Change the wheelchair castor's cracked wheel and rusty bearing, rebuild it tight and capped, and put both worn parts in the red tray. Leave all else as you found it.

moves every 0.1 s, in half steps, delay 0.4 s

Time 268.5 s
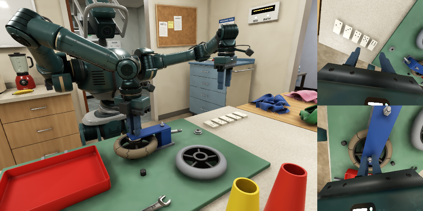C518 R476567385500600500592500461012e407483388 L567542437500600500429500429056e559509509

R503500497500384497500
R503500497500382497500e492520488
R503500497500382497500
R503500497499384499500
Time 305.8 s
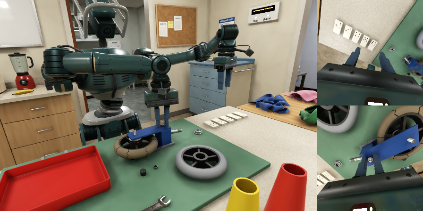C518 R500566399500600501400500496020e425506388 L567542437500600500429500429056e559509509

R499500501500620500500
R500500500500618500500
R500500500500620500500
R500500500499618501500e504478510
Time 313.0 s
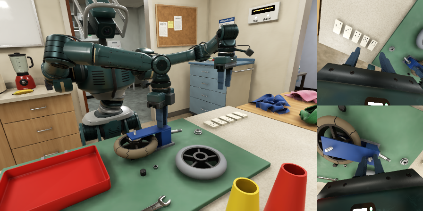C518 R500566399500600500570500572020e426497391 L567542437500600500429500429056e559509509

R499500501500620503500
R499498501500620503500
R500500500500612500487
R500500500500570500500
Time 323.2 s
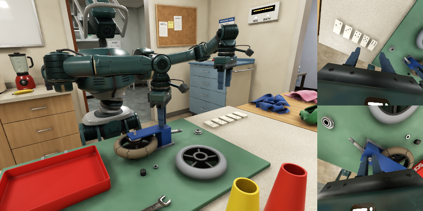C518 R500566399500600500471500404012e425510387 L567542437500600500429500429056e559509509

R500500500500526500500
R500500500500572500500
R500500500500606500500
R500500500499618501500e501482504
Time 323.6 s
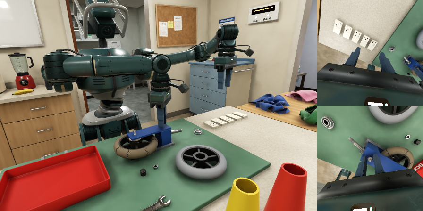C518 R500566399500600500471500404020e425510387 L567542437500600500429500429056e559509509

R500500500499620501500
R500500500500620500500
R500500500500620500500
R500500500500620500500
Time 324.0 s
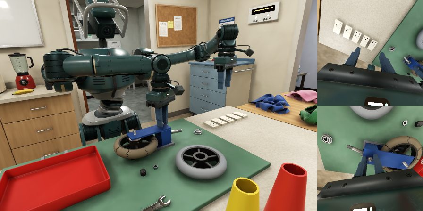C518 R500566399500600500425500434020e425508387 L567542437500600500429500429056e559509509

R500500500500618500500
R500500500500618500500
R500500500499620501500
R500498500499620501500e501480507
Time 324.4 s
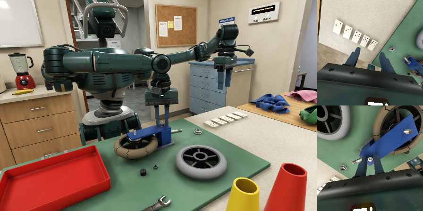C518 R500566399500600500401500516020e425506388 L567543437500600500429500429056e559509509

R500500500500620500500
R500500500500620500500
R500500500500618500500
R501498501499620501500
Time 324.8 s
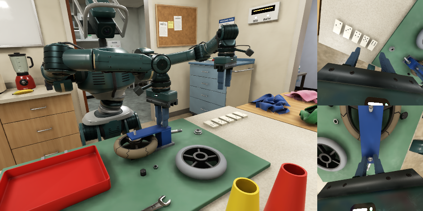C518 R500566399500600500448500586020e425503389 L567543437500600500429500429056e559509509

R500500500499618501500
R500500500500618500500e504476510
R500500500500620500500
R499500501499620501500
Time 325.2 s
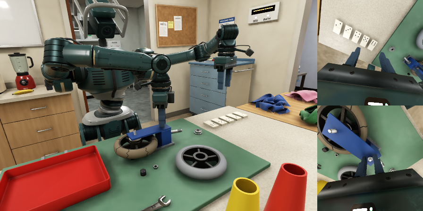C518 R500565399500600500533499595020e425500390 L567542437500600500429500429056e559509509

R500500500499620501500
R500500500500620500500
R500500500500620500500
R499500501500620500500
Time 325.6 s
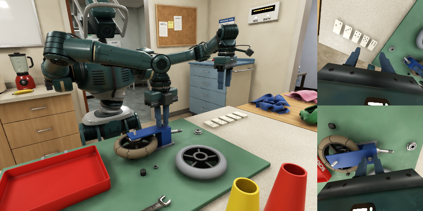C518 R500565399500600500593500536020e426495392 L567542437500600500429500429056e559509509

R500500500499594501487
R500500500500546500500
R500500500501512501500
hold
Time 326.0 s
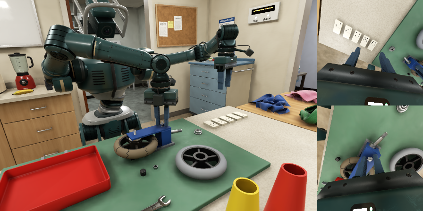C518 R500566399500600500587500451020e427491395 L567543437500600500429500429056e559509509

R500500500500500500500
hold
R500500500500472500500
R500500500500426500500
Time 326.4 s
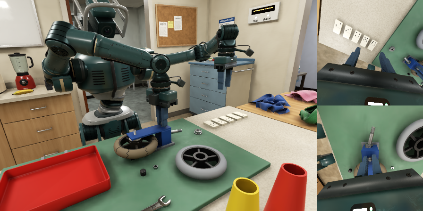C518 R500566399500600500568500427012e427490396 L567543437500600500429500429056e559509509

R500500500500392500500
R500500500501380499500
R500500500501378499500
R500500500501378499500
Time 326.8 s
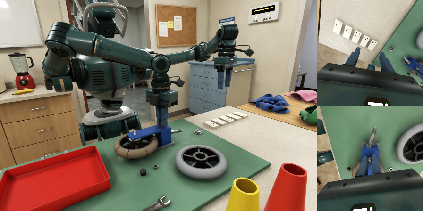C518 R500566399500600500584500445012e427491395 L567542437500600500429500429056e559509509

R501500499501376499500
R501500499501378499500e496514493
R501500499500378497500
R501500499500378497500
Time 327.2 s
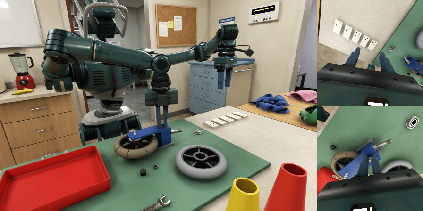C518 R499565399500600500595500530012e426496392 L567542437500600500429500429056e559509509

R501500499501378499500
R501498499501376499500
R503498500501378499500
R503498500501378499500
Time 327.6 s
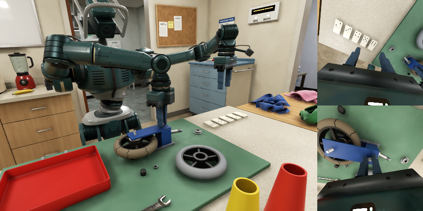C518 R499565399500600500536500593012e425500390 L567542437500600500429500429056e559509509

R503498500500376497500
R503498500500378497500
R503498500501378499500
R501498501500376500500
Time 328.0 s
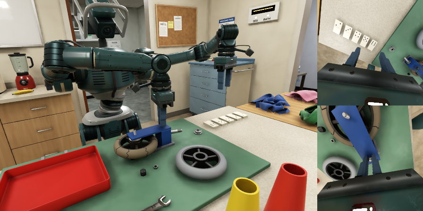C518 R499565399499600500450499586012e425504389 L567542437500600500429500429056e559509509

R501498501500378500500e496504498
R500498500501378499500
R500498500501378499500
R500498500500376500500
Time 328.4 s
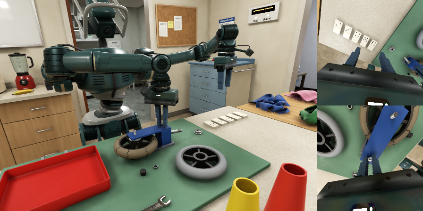C518 R499565399500600500401500515012e425507388 L567542437500600500429500429056e559509509

R500498500500404500500
R500498500500452500500
R500496500500486500500
hold
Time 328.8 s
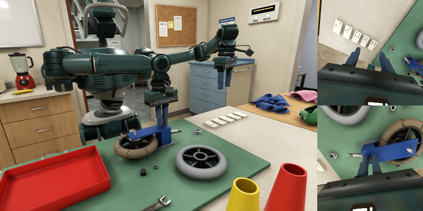C518 R500565399500600500427500432012e425508387 L567542437500600500429500429056e559509509

hold
hold
R500486500
R503470503500504500500
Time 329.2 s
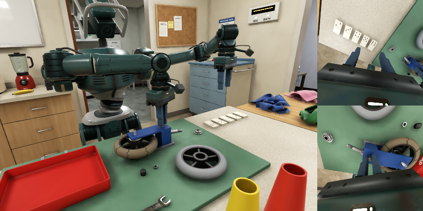C518 R499564399500600500443500418012e425509387 L567543437500600500429500429056e559509509

R511468517500518500500
R519478537500534500500
R529508558500548500500
R536540568500556500500
R537562569500560500500
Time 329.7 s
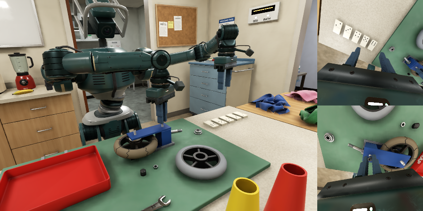C518 R500561400500600500441500419012e426506388 L567542437500600500429500429056e559509509

R535568566500562500500
R527570555500556500500
R520570539500548500500
R511558520500532500500e512522513
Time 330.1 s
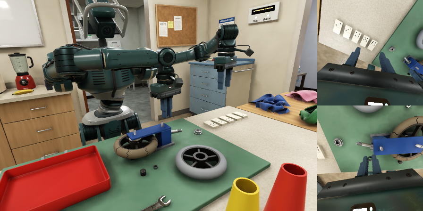C518 R506564412500600500416500446012e434508395 L567542437500600500429500429056e559509509

R504540507501518499500
R500524500
R499516499500502500511
R500508500
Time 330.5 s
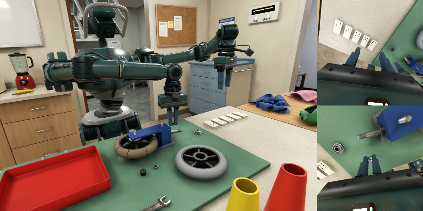C518 R511579422499600500402499481012e440515400 L567542437500600500429500429056e559509509

hold
hold
hold
hold
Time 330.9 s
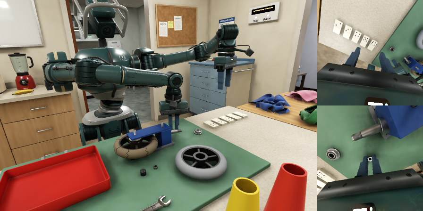C518 R511584422500600500401500486022e441516400 L567542437500600500429500429056e559509509

R499476499500508500500
R495448494500518500540
R484428480500538500540
R470422462500556500538
R459424448500566500500
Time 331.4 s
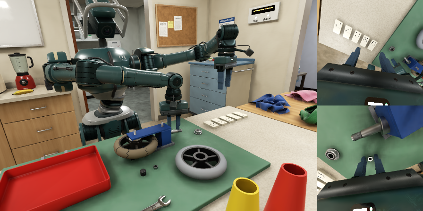C518 R511583422500600500401500488023e440516400 L567543437500600500429500429056e559509509

R450434438500568500500
R446444430499566501500
R443452427499566501500
R443464427500566500500
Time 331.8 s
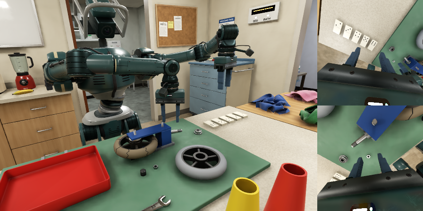C518 R506567415500600500403500524052e433506394 L567543437500600500429500429056e559509509

R443482430501562501500
R458510449501552501500e457492480
R475534471500542500500
R490528490499522501500
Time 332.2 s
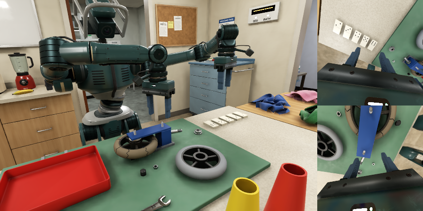C518 R494556400501600500426500567063e419499386 L567543437500600500429500429056e559509509

hold
R501502499500500500500
hold
R500504500
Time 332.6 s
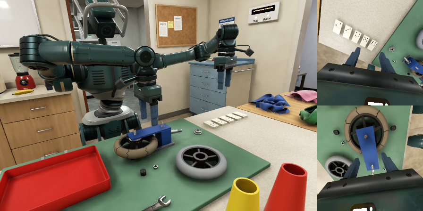C518 R488560392500600500449500586063e413499383 L567542437500600500429500429056e559509509

R501520501
R501538501
R501536501
R500522500
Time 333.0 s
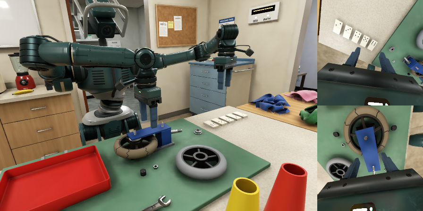C518 R488561392500600500450500586063e413499383 L567543437500600500429500429056e559509509

R500510500
R500506500
R500504500
hold
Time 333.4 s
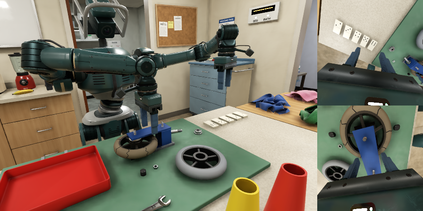C518 R488567392500600500450500586063e414502382 L567543437500600500429500429056e559509509

hold
R500500500500502500460
R500500500500502500460
R500500500500500500460
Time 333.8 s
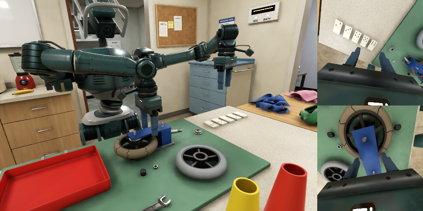C518 R488568392500600500449500586063e414503382 L567542437500600500429500429056e559509509

R500500500500500500460
R500500500500500500490
R500500500500500500490
R500500500500500500490
hold
